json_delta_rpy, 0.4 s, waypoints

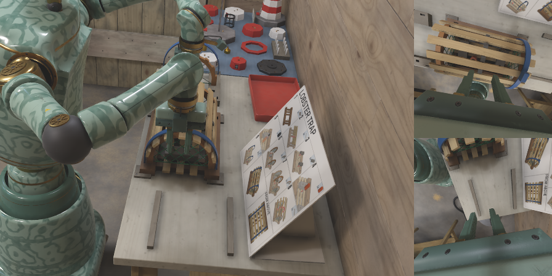R 476 -297 231, 0 -1 -100, 100 0 0, 29. L 481 8 221, 0 1 -100, 0 -100 -1, 40. Base. Camera 506 -1212 956, 3 80 -60, 100 3 9

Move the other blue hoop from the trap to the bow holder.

{"right": {"position": {"x": 0.0, "y": -0.1, "z": 0.0}, "rotation": {"roll": 0.1, "pitch": 0.0, "yaw": 0.0}}, "left": {"position": {"x": 0.2, "y": -114.3, "z": -10.8}, "rotation": {"roll": -0.6, "pitch": -0.4, "yaw": 0.0}}}
